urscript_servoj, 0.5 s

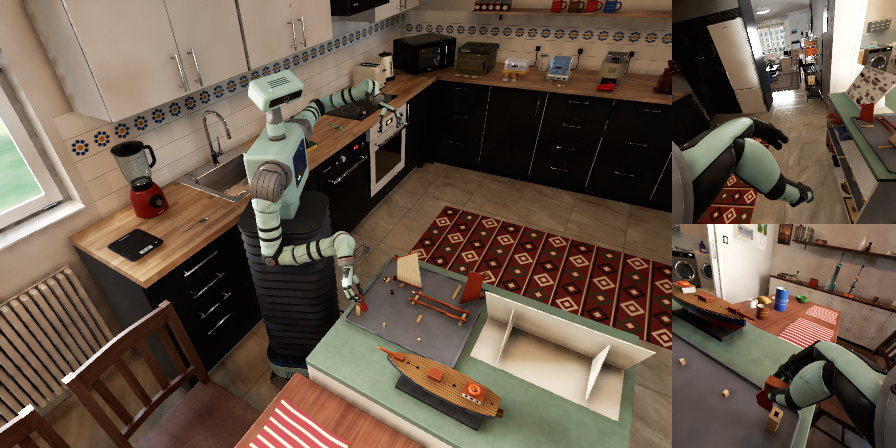R joints -10 2 -1 121 -5 -113 148, 330 -377 114, 51 -17 -84, -33 -94 -1, 9, tips 13 28 105, 18 50 106, 3 49 106. L joints -1 87 22 103 133 -77 45, 402 404 436, 0 -57 -82, -100 0 0, 62, tips 13 -2 105, 20 -77 106, 5 -77 106. Torso joints 411. Base. Camera 468 -1374 1164, -16 80 -58, 99 15 -7
servoj([-0.1741, 0.0370, -0.0253, 2.1104, -0.0922, -1.9777, 2.5798]) # right
rq_move(226) # right
set_thumb([0.013, 0.028, 0.105]) # right
set_index([0.018, 0.050, 0.106]) # right
set_middle([0.003, 0.049, 0.106]) # right
servoj([-0.0246, 1.5122, 0.3780, 1.8016, 2.3289, -1.3417, 0.7820]) # left
rq_move(58) # left
set_thumb([0.013, -0.002, 0.105]) # left
set_index([0.020, -0.077, 0.106]) # left
set_middle([0.005, -0.077, 0.106]) # left
set_torso([0.411])
set_base([0.000, 0.000, 0.0000])

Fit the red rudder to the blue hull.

servoj([-0.1495, 0.1525, 0.2289, 2.2573, 0.1773, -2.0747, 2.4142]) # right
rq_move(255) # right
set_thumb([0.012, 0.042, 0.100]) # right
set_index([0.018, 0.044, 0.104]) # right
set_middle([0.004, 0.039, 0.101]) # right
rq_move(57) # left
set_base([0.000, 0.000, -0.0003])
